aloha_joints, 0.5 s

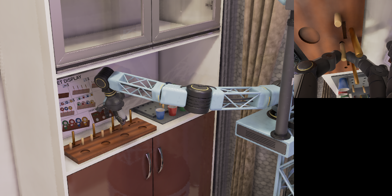R joints -78 82 -91 54 65 100 28, 622 609 74, 6 -34 -94, 99 -10 10, 5, tips 0 -14 175, 30 97 176, 0 14 177, -30 95 176. Torso joints 463. Camera -949 1700 970, 72 -58 -37, -63 -77 -1
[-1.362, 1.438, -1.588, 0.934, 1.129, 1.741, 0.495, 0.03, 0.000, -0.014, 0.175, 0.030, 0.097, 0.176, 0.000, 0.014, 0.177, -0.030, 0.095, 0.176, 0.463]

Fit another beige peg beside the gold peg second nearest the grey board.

[-1.371, 1.448, -1.578, 0.954, 1.132, 1.716, 0.494, 0.00, 0.000, 0.005, 0.165, 0.030, 0.097, 0.176, 0.000, -0.016, 0.161, -0.030, 0.095, 0.176, 0.463]
